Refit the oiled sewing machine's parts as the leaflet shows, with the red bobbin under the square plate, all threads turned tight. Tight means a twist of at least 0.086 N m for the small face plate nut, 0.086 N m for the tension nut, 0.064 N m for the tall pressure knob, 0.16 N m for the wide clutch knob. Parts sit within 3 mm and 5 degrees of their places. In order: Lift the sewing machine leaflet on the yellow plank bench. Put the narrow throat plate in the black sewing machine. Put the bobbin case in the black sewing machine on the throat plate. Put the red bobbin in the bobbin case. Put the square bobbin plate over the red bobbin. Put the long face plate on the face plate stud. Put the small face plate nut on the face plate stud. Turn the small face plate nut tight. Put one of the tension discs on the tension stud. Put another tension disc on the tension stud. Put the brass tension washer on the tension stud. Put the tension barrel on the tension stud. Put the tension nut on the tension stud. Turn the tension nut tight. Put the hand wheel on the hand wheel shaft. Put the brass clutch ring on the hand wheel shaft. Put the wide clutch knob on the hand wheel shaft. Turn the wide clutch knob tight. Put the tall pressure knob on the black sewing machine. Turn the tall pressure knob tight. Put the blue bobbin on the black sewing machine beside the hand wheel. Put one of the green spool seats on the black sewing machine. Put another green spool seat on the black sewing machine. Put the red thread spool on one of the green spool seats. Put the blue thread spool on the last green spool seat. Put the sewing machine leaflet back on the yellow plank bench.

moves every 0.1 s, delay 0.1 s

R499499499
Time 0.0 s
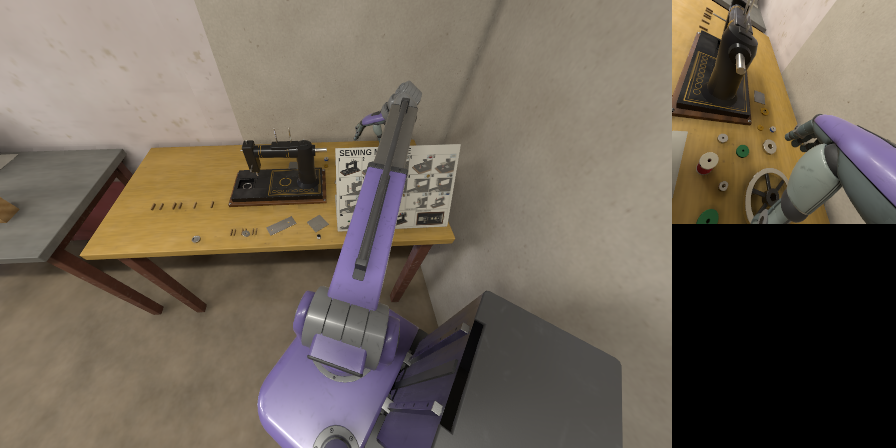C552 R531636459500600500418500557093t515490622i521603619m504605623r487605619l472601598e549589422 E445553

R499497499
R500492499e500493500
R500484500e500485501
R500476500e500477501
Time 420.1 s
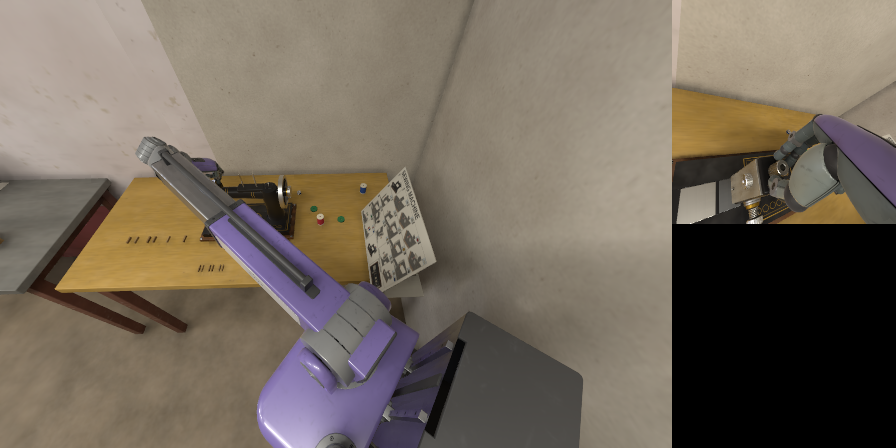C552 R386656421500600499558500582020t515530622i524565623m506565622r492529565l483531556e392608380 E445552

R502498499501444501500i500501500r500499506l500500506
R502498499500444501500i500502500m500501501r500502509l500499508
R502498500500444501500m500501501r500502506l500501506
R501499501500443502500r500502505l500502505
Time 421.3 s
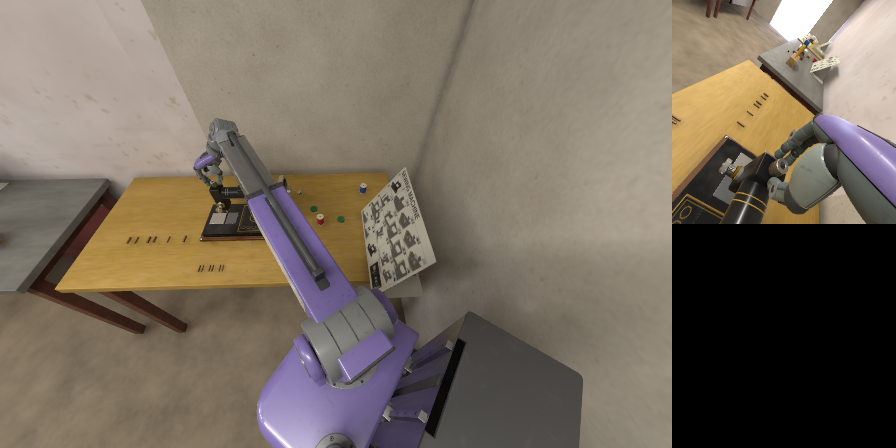C553 R387656421501600501400501497024t515528622i524567623m506567623r492532578l482532570e427607404 E445552

R501498499
hold
hold
R501499500t500501500m500498500
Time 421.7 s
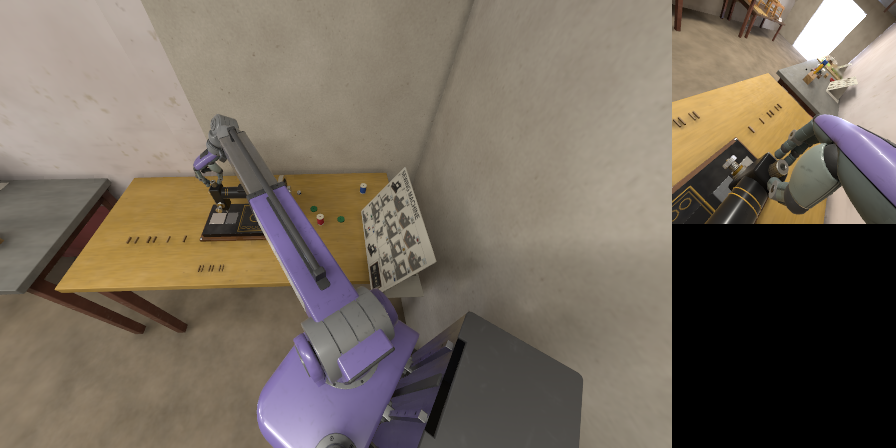C553 R386656421500600501402500483024t515528622i524567623m506567623r492532578l482532570e427608408 E445552

R501499500500501500500t500505500i500497500m500495500
Ri500493500m500495500
R501499499500502500500t500504500i500497500m500494500
R501499499500502500500t500504500i500496500
R501499499500504500500t500503499i500499500m500498499
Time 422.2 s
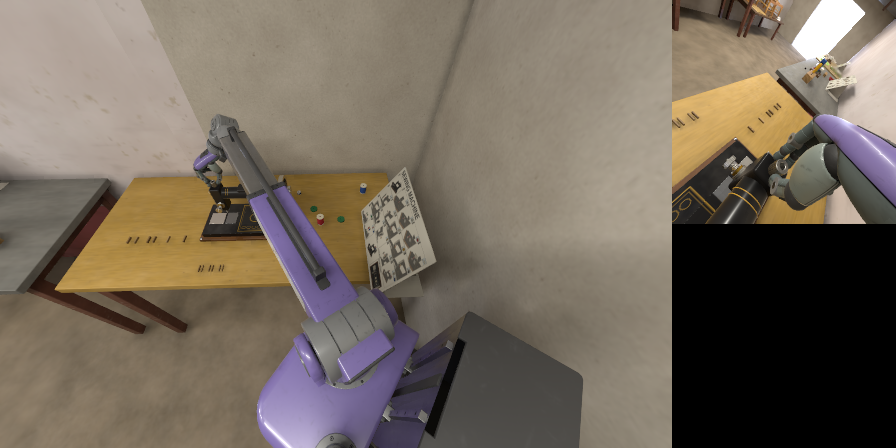C553 R386656421500600500401500484015t515533622i524563623m506562623r492532578l482532570e427608408 E445552

R501499499500511500500t502512496i499494499m500494497r500499496l501500498
R501499499500521500500t503519492i498490498m500490495l501499496
R501499499500537500500t502517493r500499496l502499496
R501499499500553500500t502518492r500499496l502499496
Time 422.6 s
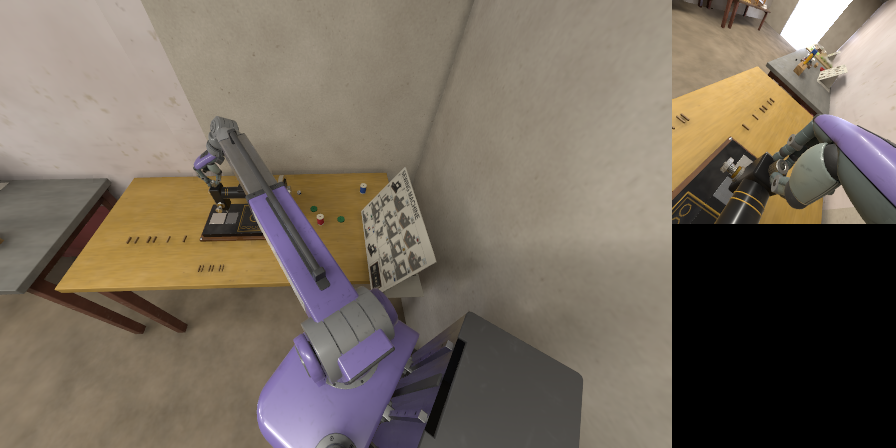C553 R386656421500600500400500499011t515535621i524561623m506560623r492531576l482532568e428608404 E445552

R501499498500561500500t503519491i498490497m499490495r500499496l501500496
R501499498501563500500r500499496l501499496
R500499498501564500500t503518492r500499496l501499496
R500499499501565500500t502519491i498488496r500499496l501500496
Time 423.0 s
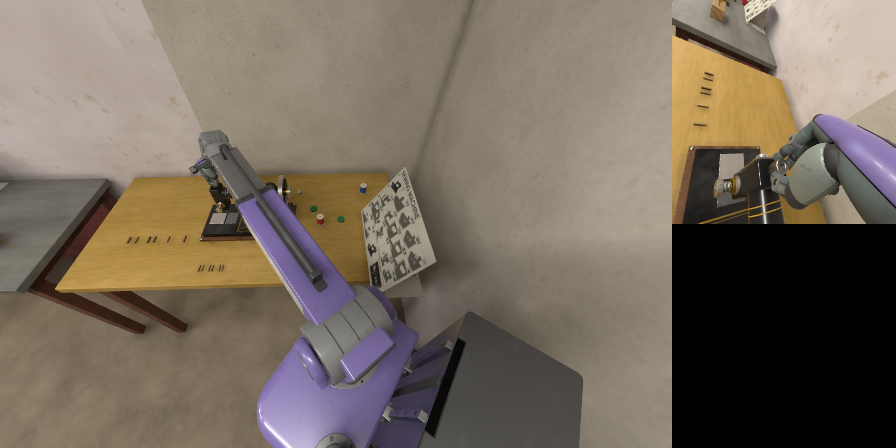C552 R387656421500600499427501568010t515536621i523562623m506560622r492530572l483531562e425608385 E445552

R500499500501564499500t502520490i498487496m499489495r500499496
R499499500501565499500t502521490r500499496
R499499500501565499500t502523489r500500496l500500498
R500499500501566499500
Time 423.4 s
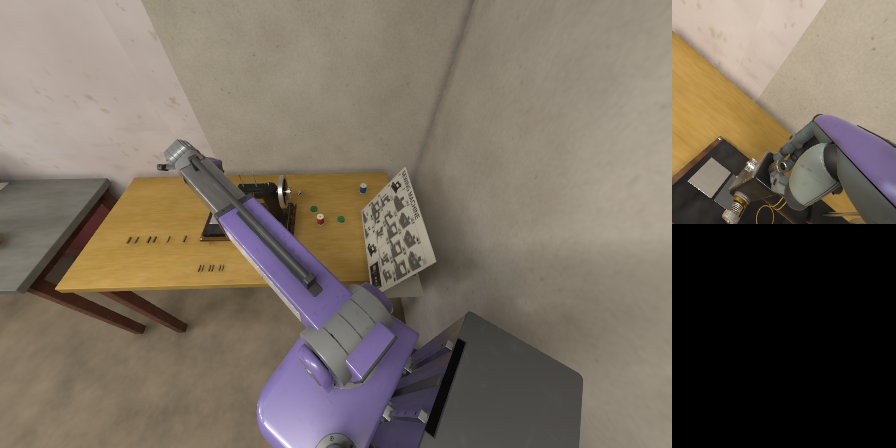C552 R386656421499600499504501600010t515536621i523561622m506559622r492528567l484531558e407608376 E445552

R500499501500565499500t503523489r500500497
R501498501500563499500r499500497
R501498501499552499500
R501498501499539498500
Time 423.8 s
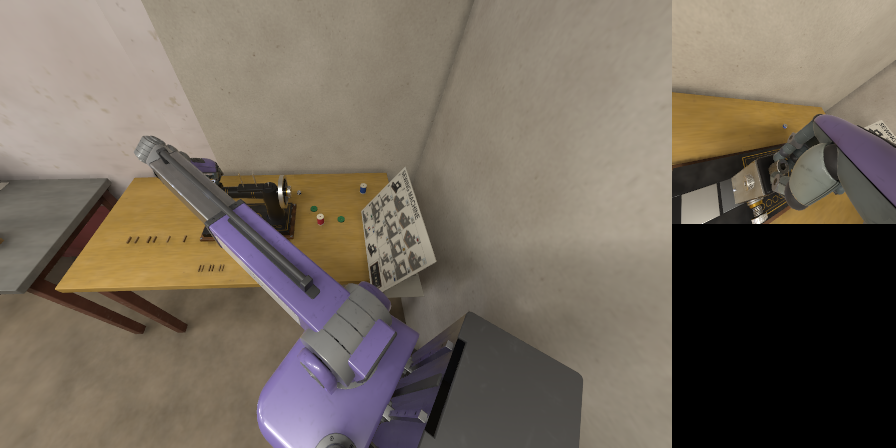C552 R386656421499600501580501561009t515536621i523561622m505559622r492528565l483531556e386608384 E445552

R501498501499523499500
hold
hold
Rt503522490
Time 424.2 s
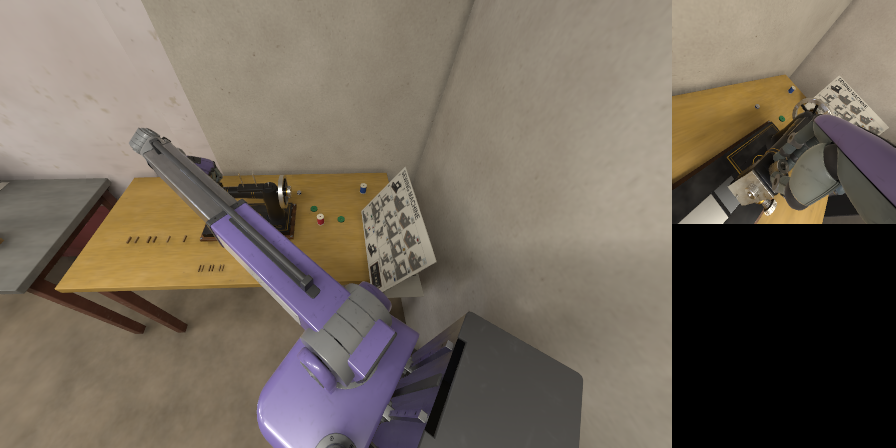C552 R386656421500600500596500528009t515536621i523561622m505559622r492528564l483531556e380607393 E445552

hold
Rt501512496i499494499m500495498r500500499
Rt500501500i500501500m500501500r501500500
R502499500500496500500t500499500r499500500
R502499500500489500500r499500500
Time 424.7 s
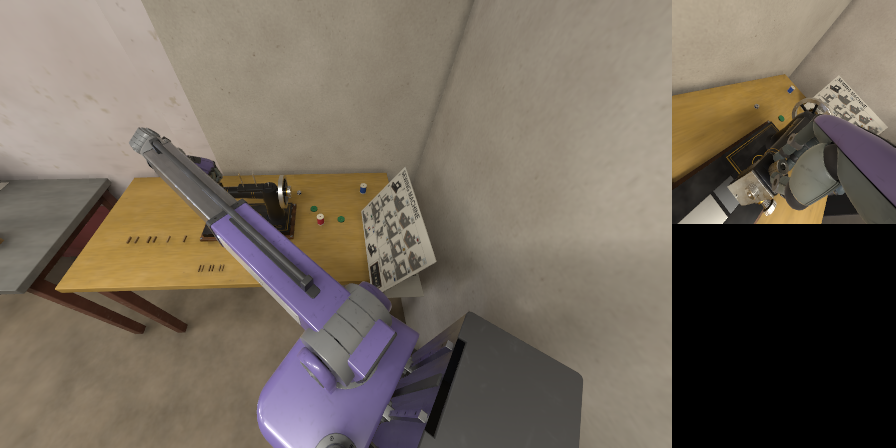C552 R386656421500600500596500528011t515534621i523562623m505560622r492528565l483531556e379607393 E445552

R501499499500476500500t500500499i500501500m500501500
R501499499500461500500t500500499i500502500r500500499
R502499499500449500500t500497499i500504500m500505500
R502499499500445501500i500502500
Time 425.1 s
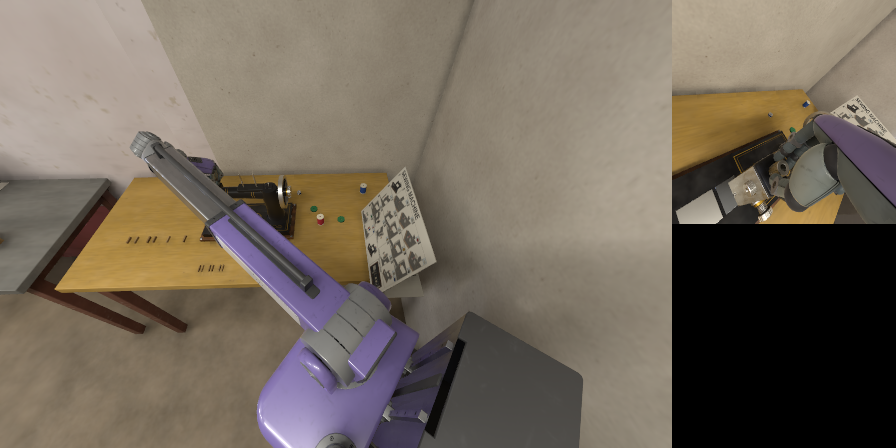C552 R386656421500600500583500555015t515533621i523563622m505561622r492528565l483531556e384608386 E445552

R502499499501444501500t500497500m500503500
R501499499501443501500r500500503l500500502
R502499499501443501500t500498501i500501500m500501500r500501505l500500505
R502498499500443501500m501502500r500501505l499501510
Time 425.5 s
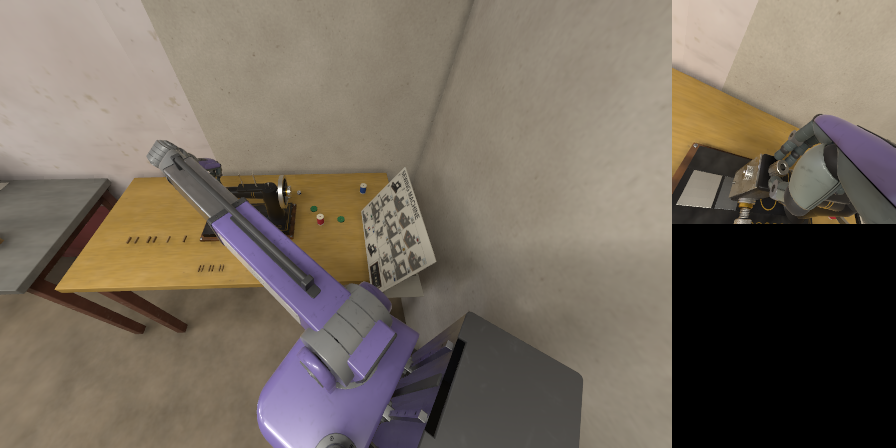C552 R386656421501600499523500597021t515529621i523565622m505565622r492528566l483530557e402608376 E445552

R502498500500444501500t500499501l500501507
R502498500500444501500i500501501m501501501r499502505
R502499501500444502500r499502506l500501502
R501499501500443502500l500501502
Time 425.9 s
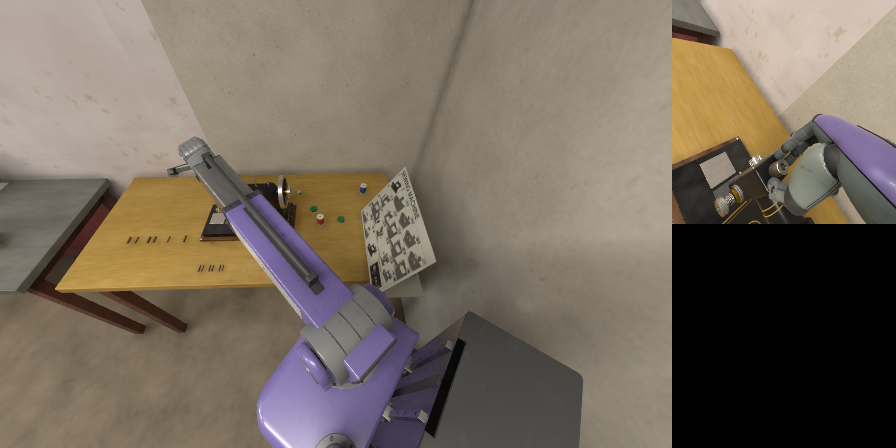C552 R386656421502600500450501586024t515528622i523567623m506567622r492530572l482531565e419608380 E445552

R501499501499443502500r500501503l500501505
R501499501499444501500l500501505
R501498501499448501500
R500498500499457501500
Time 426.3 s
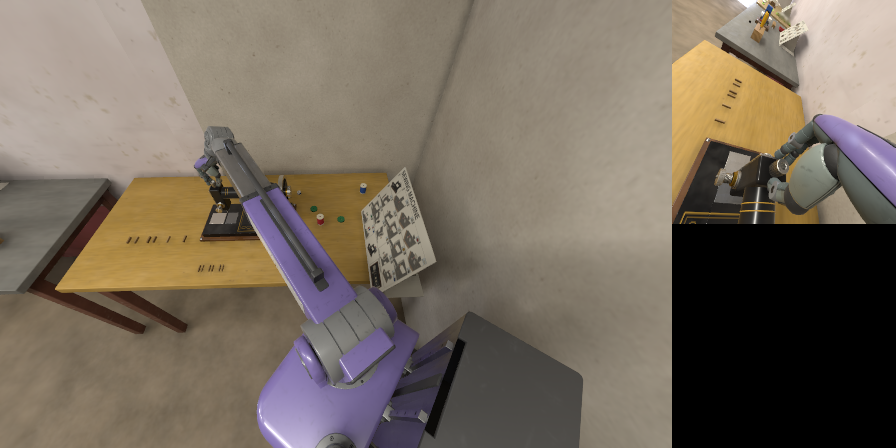C552 R387656421501600501404501527025t515528622i523567623m507567623r491532578l482532569e428608396 E445552

R500498499499470501500l500500501
R501499499499484501500
hold
R501499500
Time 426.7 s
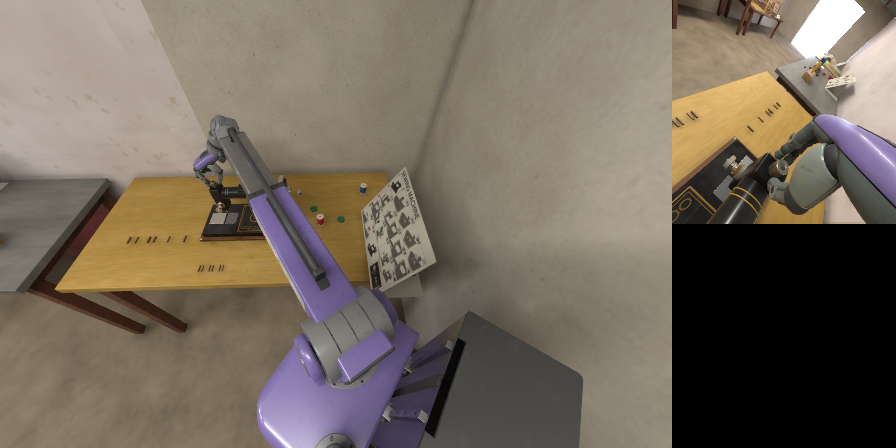C553 R386656421500600501401500483025t515528622i523567623m507567623r491532578l482532570e427608407 E445552

hold
Rt500501500i501494499m500497499
Rt500505500i501492499m500494500
R501499499500501500500
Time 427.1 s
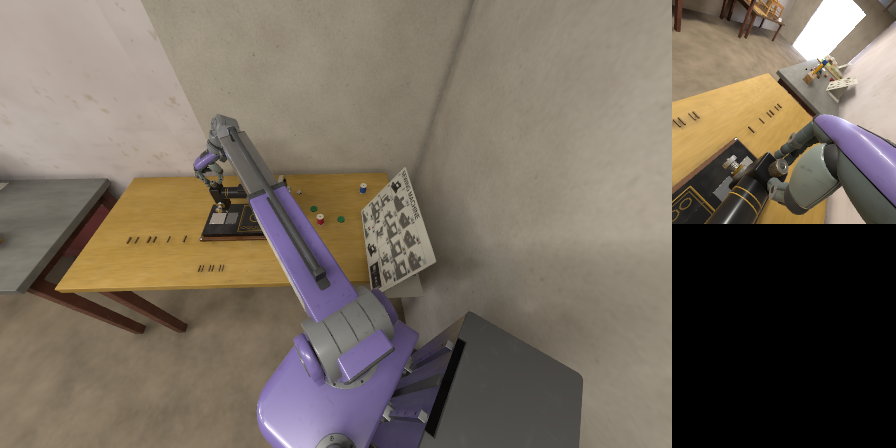C553 R386656421500600500402500483023t515528622i524566623m507567623r491532578l482532570e427608408 E445552

Rt500504500i499501500m500495500
R501499499500502500500t500504500
R501499500500502500500t501500500i499498500m500499500
R501499500500504500500t501509496i499492498m499494497r500499497l501500499
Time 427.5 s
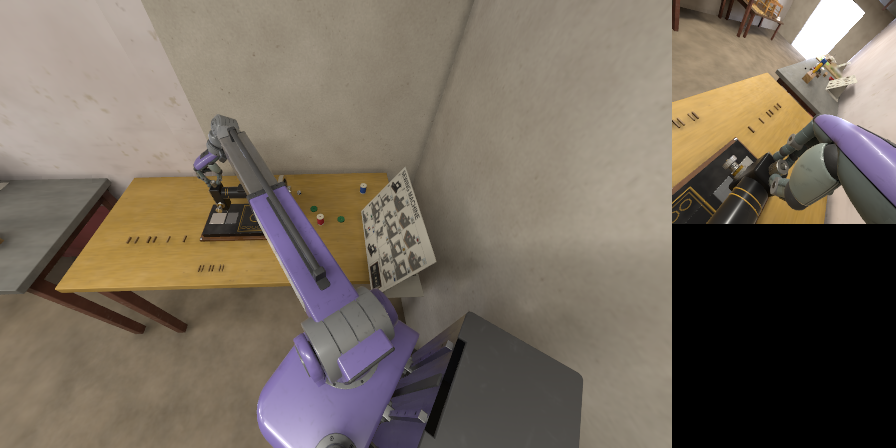C553 R386656421500600500401500484014t515533622i524563623m507561623r491532578l482532570e427608408 E445552

R501499499500511500500t502515494i499489498m499491496r500499496l501499496
R501499499500521500500t501512496i499492498m499492497r500499496l502499496
R502498499500538500500t502516494i499490497m500492496r500499496l502499496
R501499499500553500500t503518493i498490497m500491496r500499496l501499496
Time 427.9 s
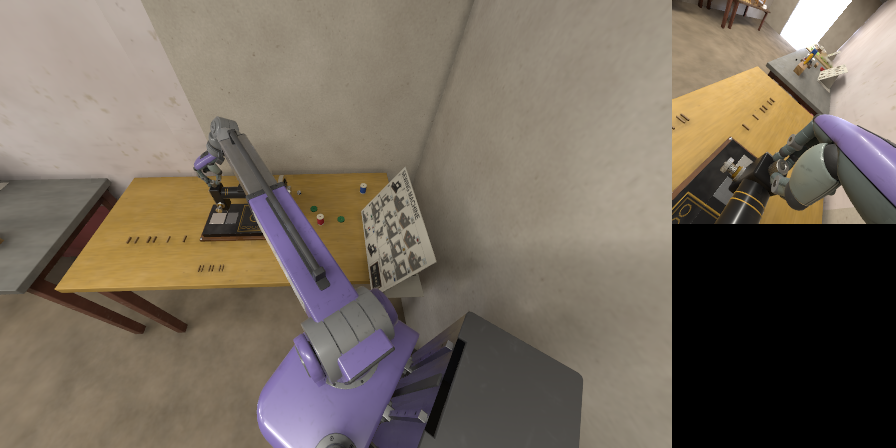C553 R386656421500600500400500499011t514534621i524561623m506560622r491531575l483531567e428608404 E445552

R501499498501562500500t503519492i498489497m500490496r500499496l501499496
R501499498501563500500t503521491i497487496m499489495r500499496l501499496
R500499498501564500500t504523489i497485495m499488494r500499496l501500497
R500499498501565500500t504522490i497485496r500499496l500500498
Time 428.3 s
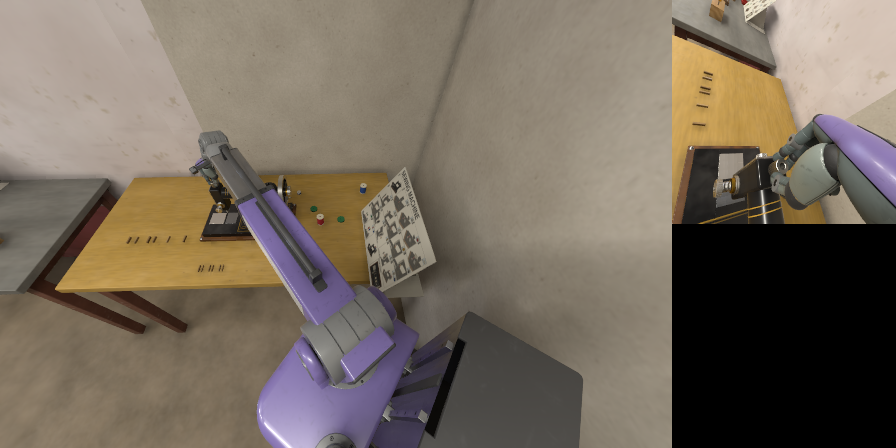C552 R387657421500600499427501568010t515536621i524561623m506559622r492530571l484530561e425608385 E445552

R500499499501564499500t504521490i498486496m499489495r500499496l500500498
R499498499501565499500t504520491r500500496l500501498
R499498500501565499500t503519491i498488496m500491496r500500496
R499499500501564499500t504517493i498490497m501495498r500500496l500501499
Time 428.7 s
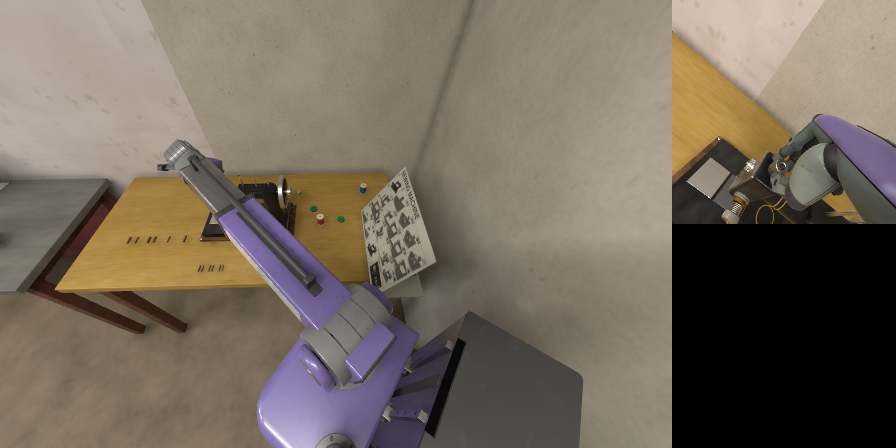C552 R386657421499600499505501600008t514535621i524560622m505557621r492529567l483530558e407608376 E445552

R499499500500565499500t504514494i498491497m501496498
R499498501500562499500t504513495i498493498m500497499r500500497
R499498501500552499500t504511496i498493498m500497499
R500498501500539499500t505514495i498492498m500495498
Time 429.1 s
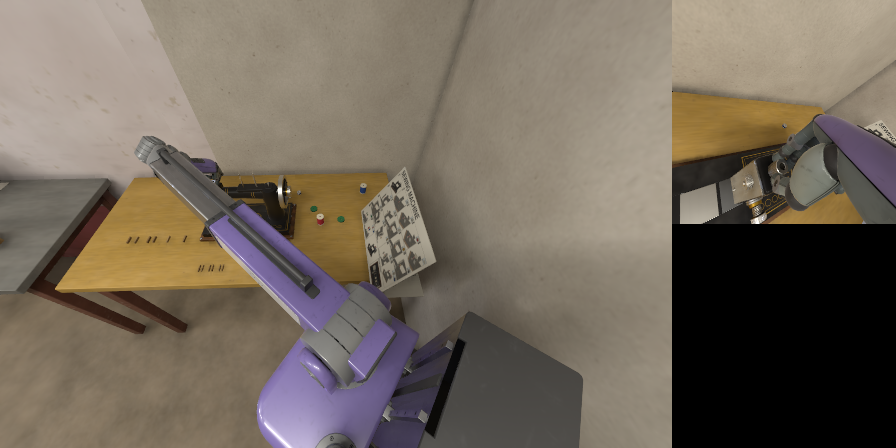C552 R386657421499600500579501561010t513535621i524560622m506558622r492528564l483531556e386608384 E445552

R501498501499523499500t506518492i498489497m500492496
R501499501499510499500t505519492
Rt505518493i497488497m499491497
Rt505516494i497490497m499493498
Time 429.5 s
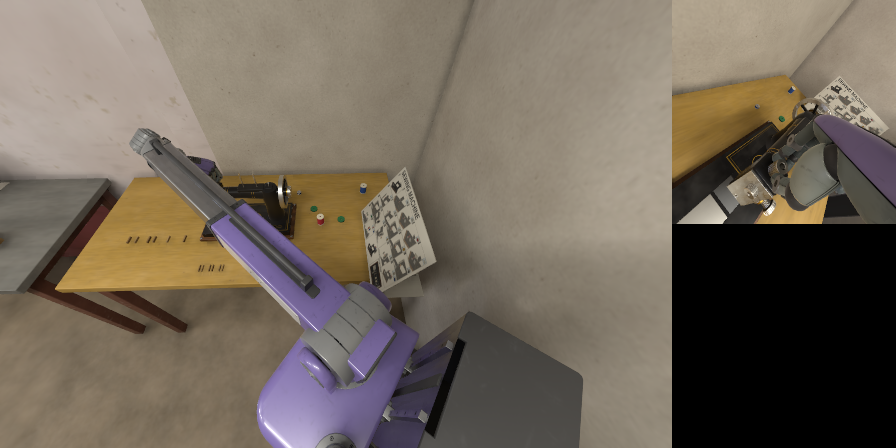C552 R386657421500600500596500528009t513535621i525560622m506558622r492529564l483531556e379608392 E445552

Rt506515495m500494498
Rt503508498i499495499m500498499r500500499
Rt500501500i501500500m501500500r500500501
R500499501500496500500t500500499i501501500m500501499r499500500
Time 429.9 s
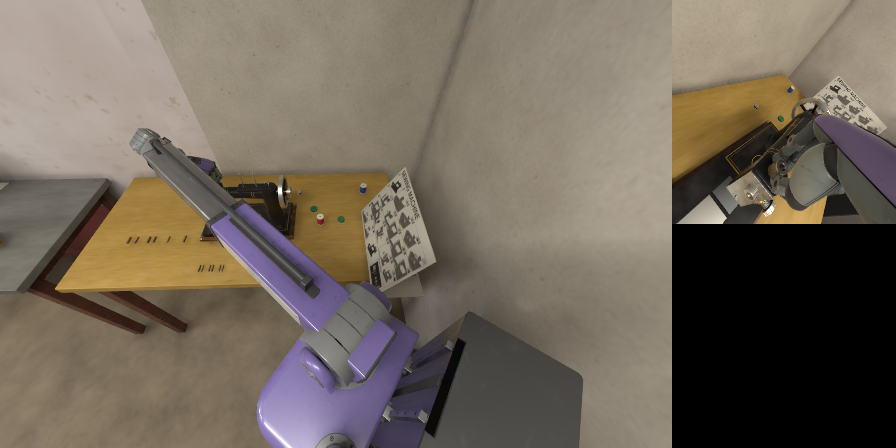C552 R386656421500600500596500528010t513534622i524560622m506558623r492529564l483531556e379608393 E445552

R501499501500489500500t500500499i500501500m500501499r500500499
R501499501500476501500t500500499i500501500m500501499r500500499
R501499500500461501500t500499500i500501500m500501500
R501499499500449500500t501496500i500505500m500505500r500500501
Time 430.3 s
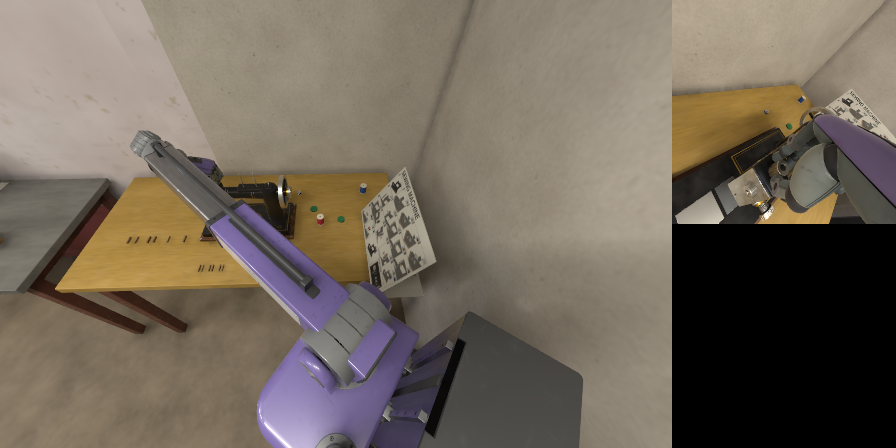C552 R386656421500600500588500548014t513532621i524561623m506561622r492528565l483531556e382608389 E445552

R501499498500444500500t502494500i500506500m501507500r500500503l500500502
R502498499501444501500t502496501i499505500r499502509l499500507
R502498499501444501500t501499501m500503501l500501510
R502499499501444501500r499502508l500501507
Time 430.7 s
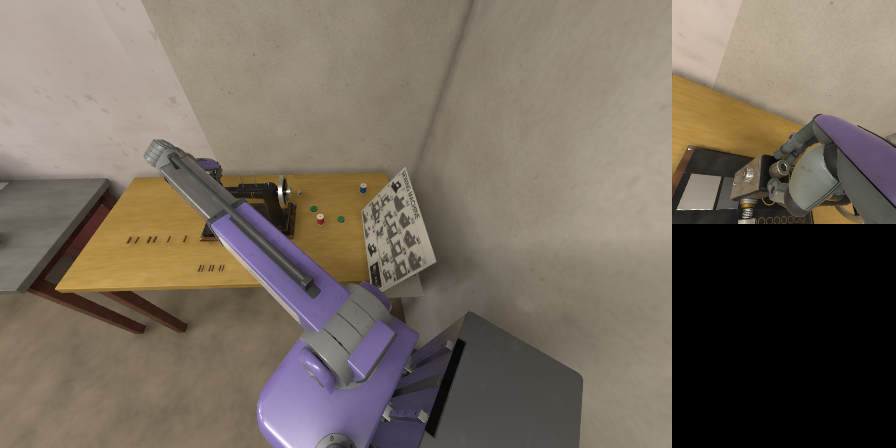C552 R386656421500600499533500595025t515527622i524567623m507567622r492529571l482531561e397608378 E445552

R502499499500443501500r500501503l500501504
R503499500500444501500r500501503l500501502
R502498501500444501500l500501502
R502499501500443501500l500500504
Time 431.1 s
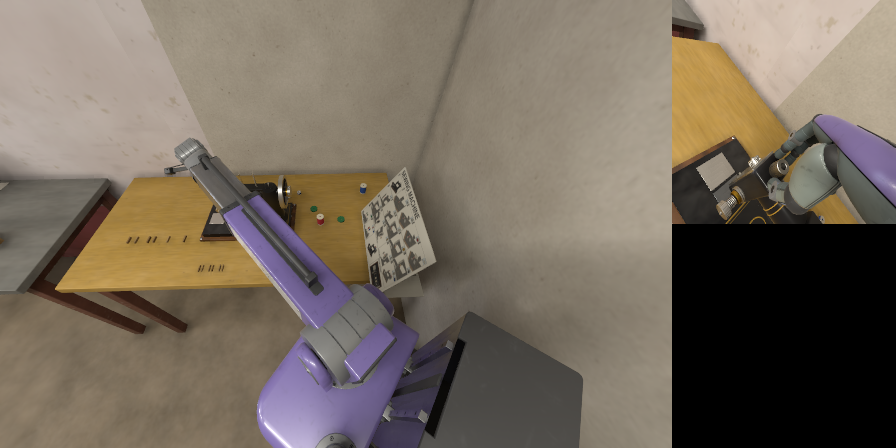C552 R386657421501600500458501591025t515527622i523568623m506568623r491531577l482532567e416608378 E445552

R501499501500443502500r500500501
R502499500500444502500l500500502
R501498501499444501500l500500501
R501498501499448501500
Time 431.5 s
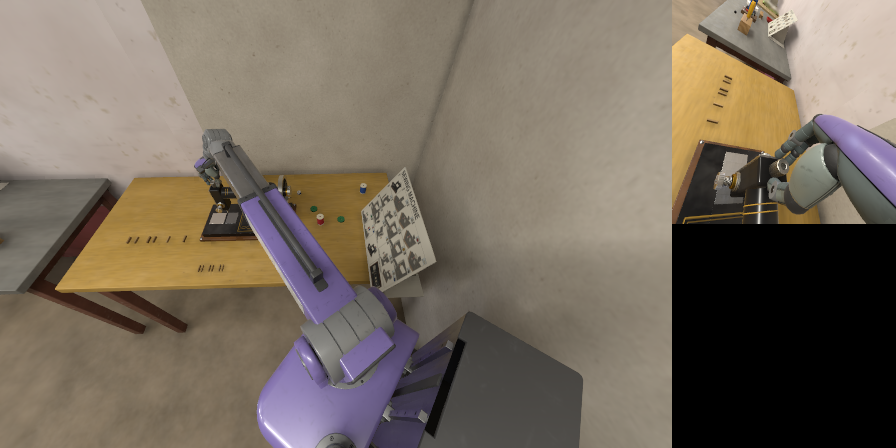C552 R387657421501600501407501537025t515528622i523568623m506568623r491531579l482532570e427608391 E445552

R500498501499456501500
R501499500499470501500
R501499499499484500500
R501499499
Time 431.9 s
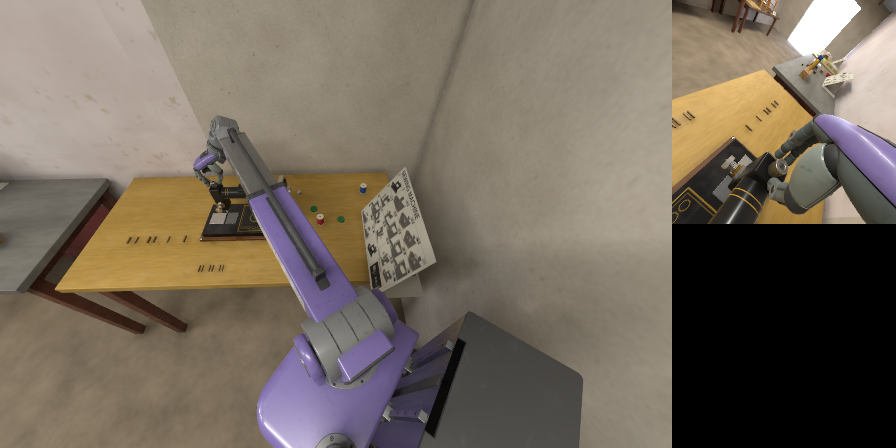C553 R387656421500600501401500485025t515528622i523568623m506568623r491531579l482532570e427608406 E445552

hold
hold
Rt500504500i500497500m500496500
Rt500505500i500495500m500494500
R501499499500501500500t500505500i500495500m500494500
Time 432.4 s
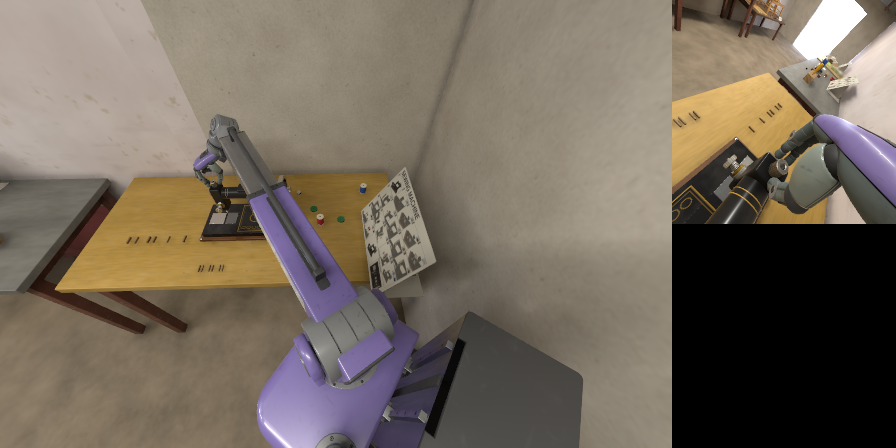C553 R386656421500600500401500483024t515528622i523567623m506567623r491531579l482532570e426608408 E445552

R501499499500502500500t500505500i500495499m500495500
R501499500500503500500t500501500i500499500m500499500
R501499500500504501500t501508497i499496499m500496498r500499498l501500499
R501499500500511501500t502517493i499491498m500491496r500499496l501499497
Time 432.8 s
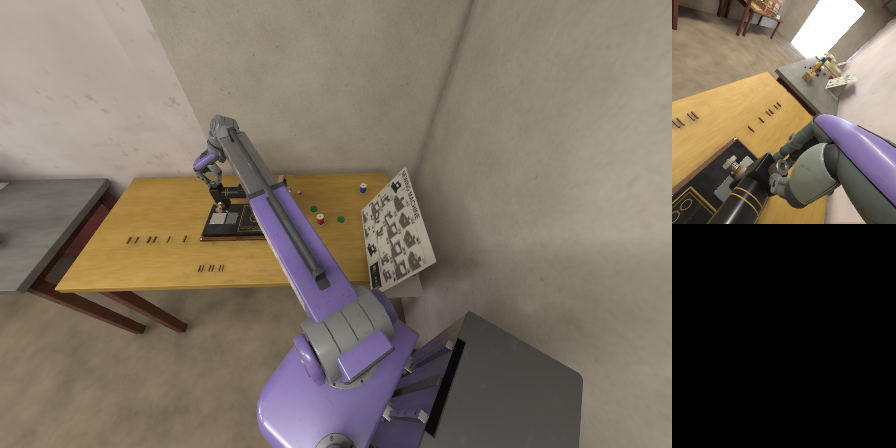C553 R386656421500600500401500485013t515533622i524562623m506562624r491531579l482532570e427608407 E445552

R501499499500520500500t503521490i498488497m500488494l502499496
R501499499500537499500t502517493i498490498m500492496r500499496l502499496
R501499498500553500500i498490497m499491496r500499496l501499496
R501499498501562500500t502518493r500499496l501499496
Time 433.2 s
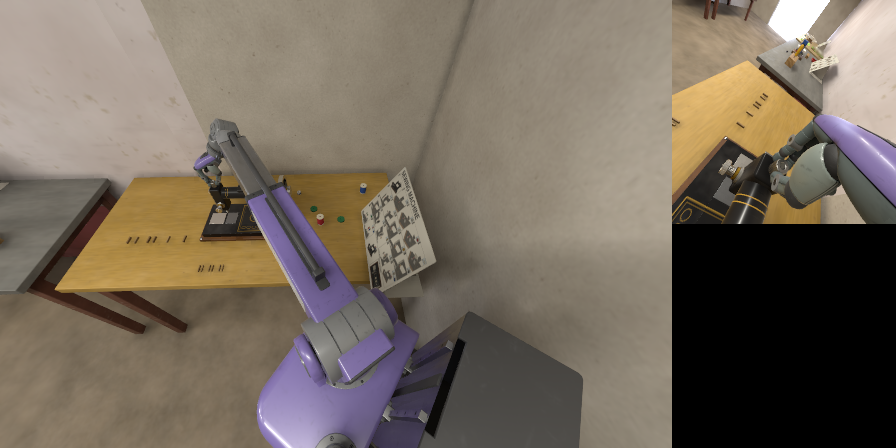C553 R386657421501600500401501512009t515536621i524561623m507559622r491530575l483531566e428608400 E445552

R500499499501564500500t502518492i498489497r500499496l501499496
R500499499501564500500t502520492i498488497m500490496r500499496l501500497
R500499499501563500500t503521491r500499496
R500499500501564499500t503520491r500499496l500501498
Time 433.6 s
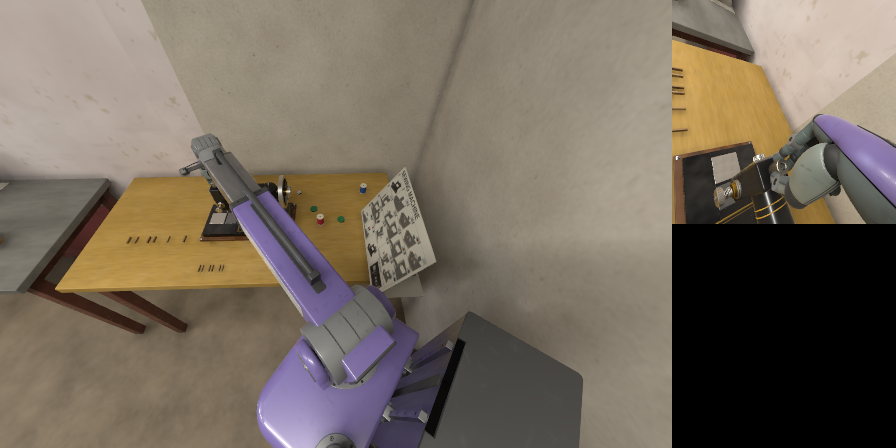C552 R386657421500600499444501583009t515536621i524561623m506559622r492529571l484530560e421608381 E445552

R500499500501564499500t502517492i498490497m500491496r500499496
R500499500501564499500t502515494i498492498m500493497r500500496l500501498
R500499500500565499500t502513495i499494498m499494498
R500499501500565499500t502513496m499495498r500500497
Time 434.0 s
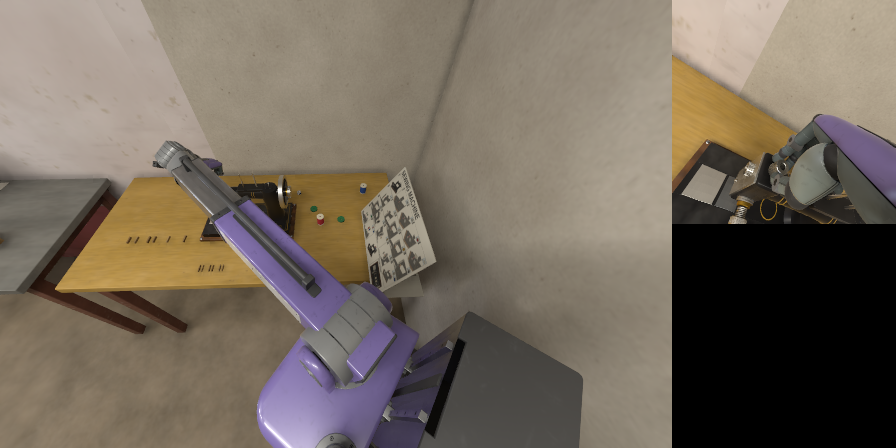C552 R386657421499600500526500597009t515535621i524560622m507559622r492528567l484531558e402608376 E445552

R500499501499563499500t502512496i499495499r500500497
R501499500499552498500t502511496i499496499m500496498
R501499500499540498500t503510496i499497499
R501499500499523499500t503509497m500497499r500501498
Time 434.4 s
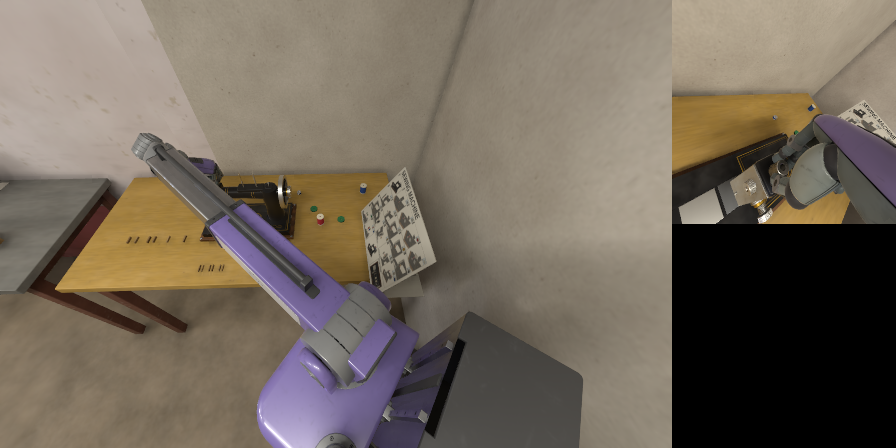C552 R386657421499600501588501547010t514535622i524559622m506559623r492528565l483531556e383608388 E445552

Rt503510497
Rt503512496i499495499m500495498
hold
hold
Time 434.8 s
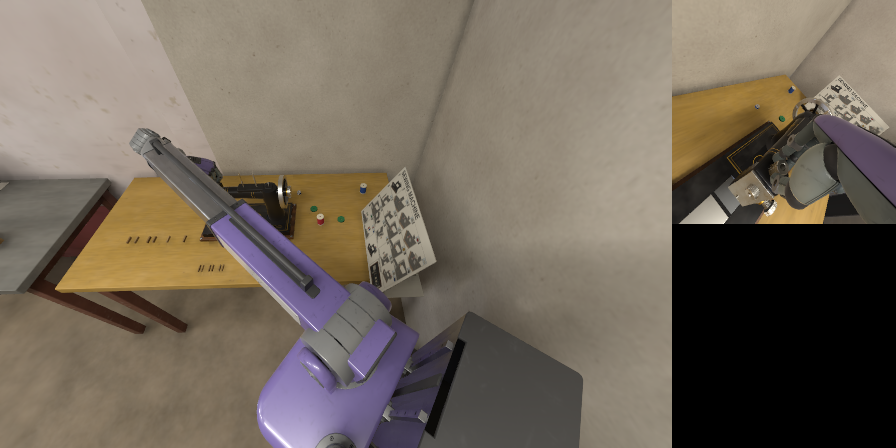C552 R386657421500600501596500528010t514535621i524560622m506560623r492529565l483531556e380608392 E445552

Rt502506498i499497499m500497499r500500499
R501499500500499500500t500499500i500501500m500501500r500499500l500500501
R501499500500493500500r499500500l499500500
R501499500500484500500i500501500m500501500r500500499l500500499
R502499499500469500500t500499500i500501500m500501500r500500499l501500500
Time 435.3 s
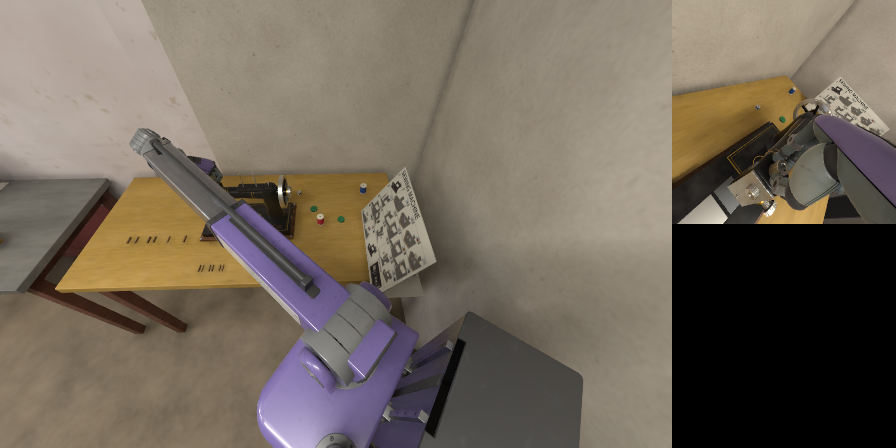C552 R386657421500600500595500531013t514533622i524561623m506561623r492528565l483531556e380608392 E445552

R502499499500455500500m500501500l501500500
R502499499500446500500t500495500i500505501m500505500r500500501l500500501
R502499499500443501500t500494500i500506500m500507500r500500504l500500506
R502498499500443501500t501495500i500505500m500505500r499502509l499500510
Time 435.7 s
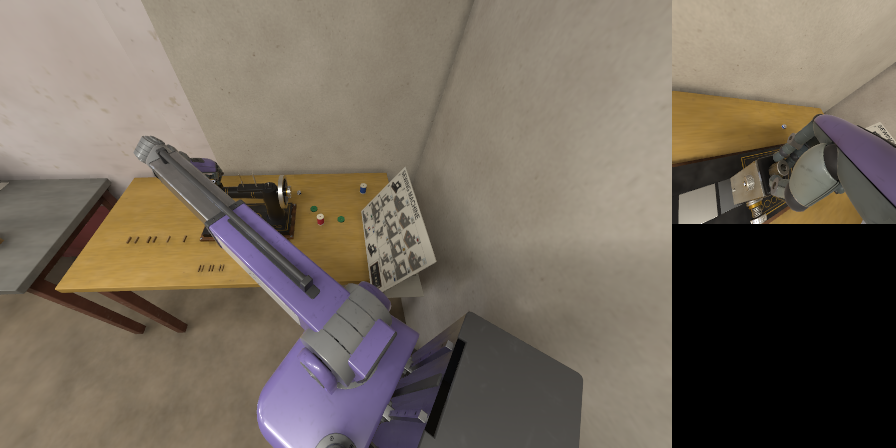C552 R386657421501600499566500575017t514531622i524563623m506563623r492528565l483531556e390608381 E445552

R502498499501443501500t501499500i500502500l500500506
R502498499501444501500m501500500r500501505l500501507
R502499499500444501500r500501503l500501506
R502499500500444502500r500501503l500501506
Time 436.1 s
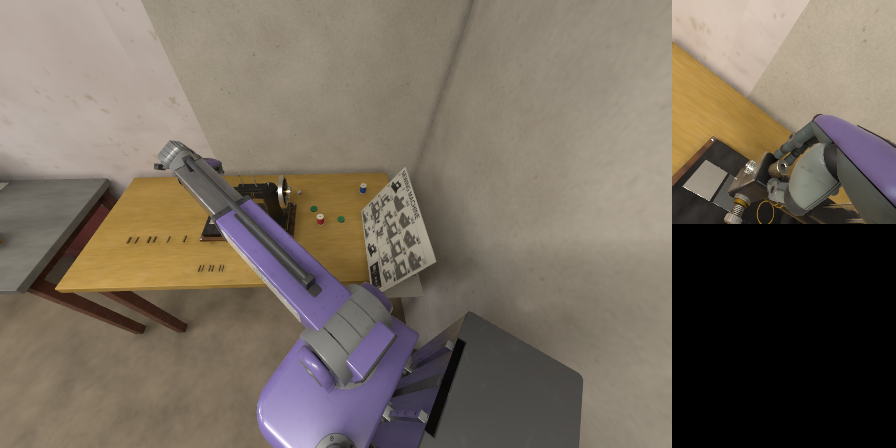C552 R386657421501600499494501600025t515527622i524567623m506568623r491530574l483531565e409608376 E445552

R502499501500443502500r500501502l500501502
R502498501500443502500l500501502
R501498501500443501500
R501498501499443501500
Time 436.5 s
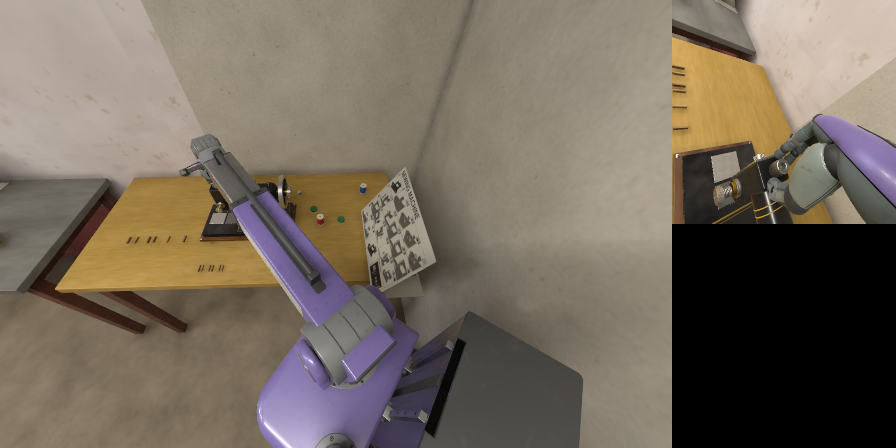C552 R387657421501600500427501568025t515528622i524568623m507568623r492531578l482532569e424608385 E445552

R500499500499445501500
R501498500499452502500
R501498500499462501500
R501498500499477501500
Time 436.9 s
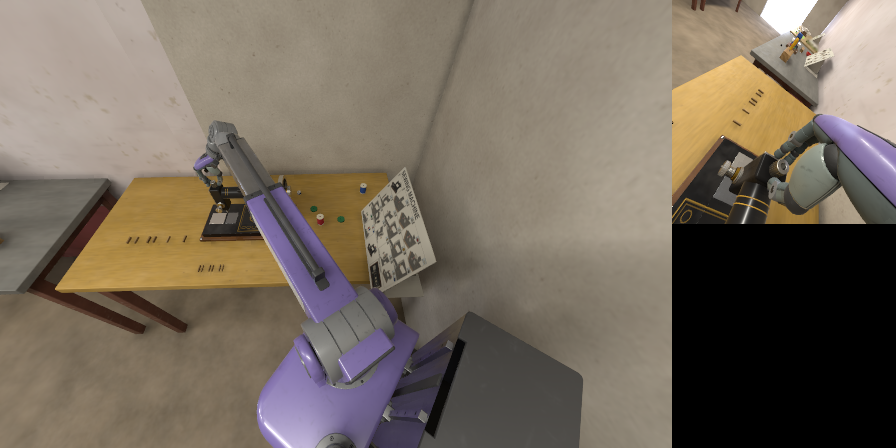C553 R386657421501600501400501503025t515528622i524568623m507568623r492531578l482532570e428608402 E445552

hold
hold
hold
Rt500503500i500494499m500496500
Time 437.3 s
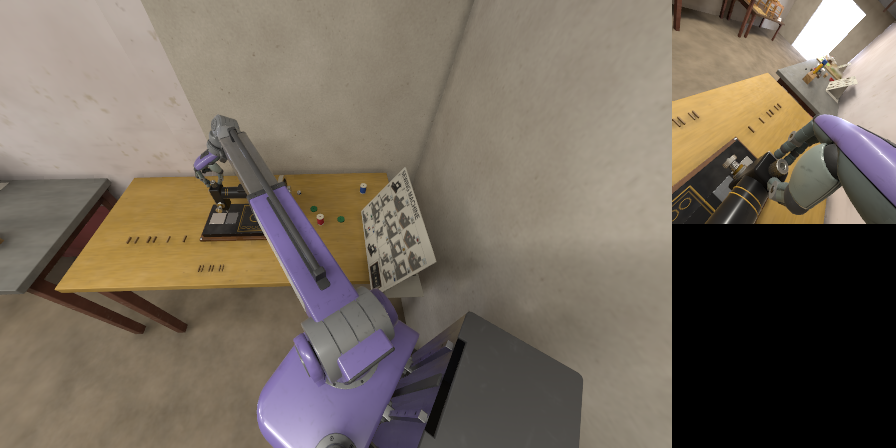C553 R387656421500600501401500483025t515528622i524568623m507568623r492531578l482532570e427608408 E445552

Rt500504500i500493499m500495500
R500499500500501500500t500504500m500495500
Rt500504500i500501500m500495500
R501499499500502500500t500504500
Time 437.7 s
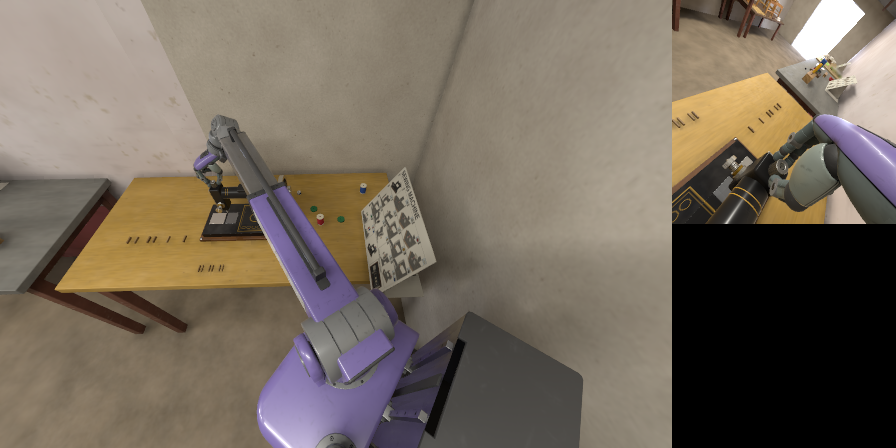C553 R386656421500600500401500484016t515532622i524562623m507562623r492531578l482532570e427608408 E445552

R502499499500505500500t500504500
R501499499500511500500t501511496i499495499m499494497r500499498l500500499
R501499499500521500500t503518492i498490498m499489495r500499496l501499496
R501499499500537500500t503518492i498490498m499489495
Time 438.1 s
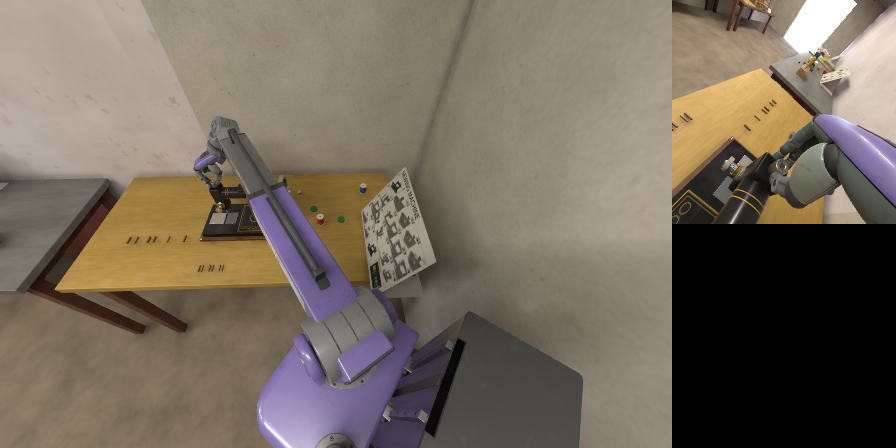C553 R386657421500600500400500494011t515535621i524562622m506560623r492531577l482532569e427608406 E445552

R501499498500553500500t503519491i498490497m499489495r500499496l502499496
R500499498500562500500t502520490i498488496m499488494r500499496l502500496
R500499498501564500500t502522489r500499496l501500496
R500499499501564500500t502523489i498486496m500487494r500499496l501499496
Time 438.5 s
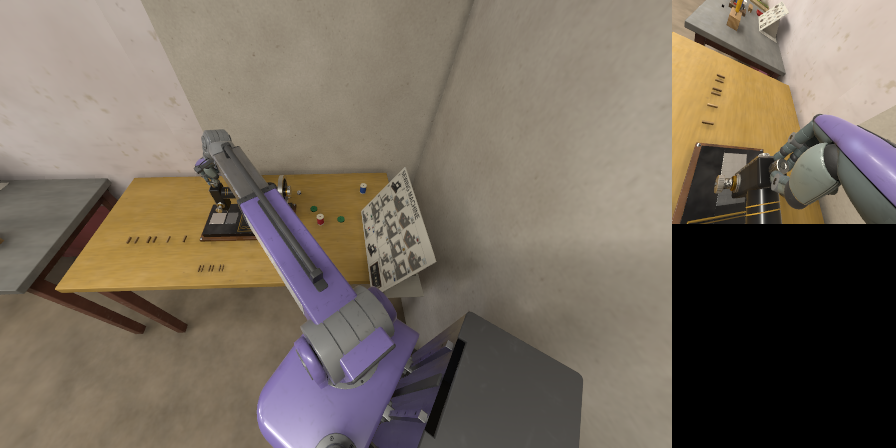C552 R387657421500600499420501560009t516536621i523562622m505559622r492530572l484531563e427608390 E445552

R500499499501564500500m500488494r500499496l500499496
R499499500501564499500r500499496
R499499500501564499500i498487496r500499496l500500498
R500499500501565499500t501522489i499488496m500489495r500500496l500501498
